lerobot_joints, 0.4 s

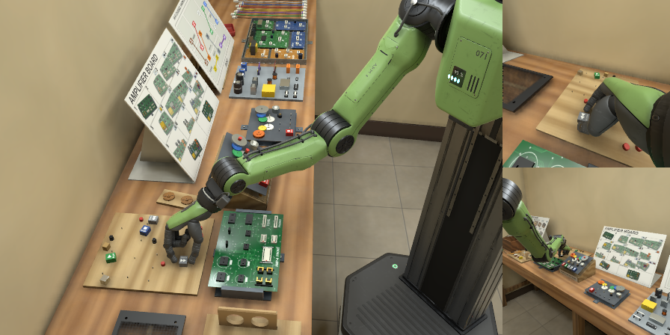R joints 35 5 59 -50 46, 719 -196 23, 28 36 -89, 79 -62 0, 13, tips 15 27 125, 15 67 125, 7 44 70, -10 41 63. Torso joints 714. Base. Camera 959 506 894, -40 -65 -64, -84 54 -2
{"j1.pos": 35.2, "j2.pos": 4.8, "j3.pos": 59.3, "j4.pos": -49.9, "j5.pos": 46.4, "grip.pos": 14, "thumb_x.pos": 14.7, "thumb_y.pos": 27.2, "thumb_z.pos": 124.6, "index_x.pos": 15.4, "index_y.pos": 67.0, "index_z.pos": 125.4, "middle_x.pos": 6.6, "middle_y.pos": 43.8, "middle_z.pos": 70.5, "ring_x.pos": -10.2, "ring_y.pos": 41.0, "ring_z.pos": 62.9, "t1.pos": 713.5, "forward.pos": 0.0, "left.pos": 0.0, "turn_left.pos": 0.0}

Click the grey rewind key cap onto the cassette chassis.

{"j1.pos": 37.3, "j2.pos": 4.6, "j3.pos": 59.2, "j4.pos": -54.2, "j5.pos": 39.7, "grip.pos": 17, "thumb_x.pos": 14.7, "thumb_y.pos": 26.0, "thumb_z.pos": 124.6, "index_x.pos": 15.4, "index_y.pos": 69.0, "index_z.pos": 125.4, "middle_x.pos": 6.6, "middle_y.pos": 43.8, "middle_z.pos": 72.0, "ring_x.pos": -10.2, "ring_y.pos": 40.5, "ring_z.pos": 64.4, "t1.pos": 713.6, "forward.pos": 0.0, "left.pos": 0.0, "turn_left.pos": 0.0}
